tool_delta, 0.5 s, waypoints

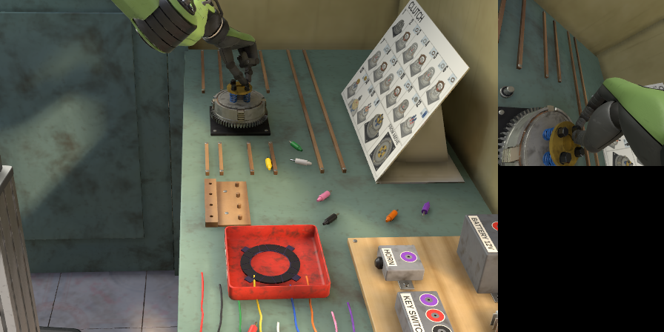R 13 708 1532, 33 92 -19, 58 -4 81, 0, tips 15 37 123, 16 57 124, 7 44 67, -10 40 59. Base. Camera 814, 2 53 85, 100 -3 0

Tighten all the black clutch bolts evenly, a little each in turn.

R496500501531527617500t502514495i502487494m500501496r500501498 B500500500
